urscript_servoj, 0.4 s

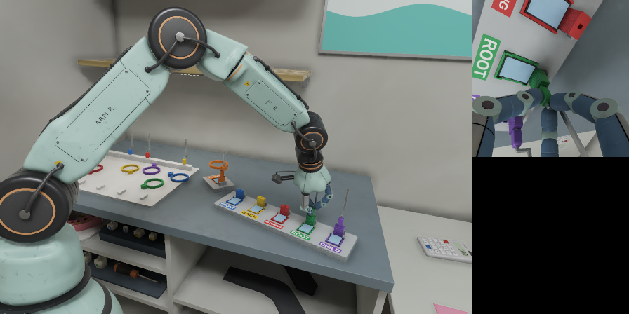R joints 53 31 91 32 37 -57, 395 -465 77, 35 -13 -93, 89 -28 37, 9, tips 0 -19 146, 8 4 143, -9 4 143. Torso joints 236. Base. Camera -365 -470 487, 89 28 -35, 31 -95 4
servoj([0.9297, 0.5496, 1.5840, 0.5559, 0.6505, -1.0003])
rq_move(239)
set_thumb([0.000, -0.019, 0.146])
set_index([0.008, 0.004, 0.143])
set_middle([-0.009, 0.004, 0.143])
set_torso([0.236])
set_base([0.000, 0.000, 0.0000])

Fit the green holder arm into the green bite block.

servoj([0.9290, 0.5474, 1.5755, 0.5397, 0.6666, -0.9833])
rq_move(231)
set_thumb([0.000, -0.021, 0.146])
set_index([0.011, 0.005, 0.143])
set_middle([-0.012, 0.005, 0.143])
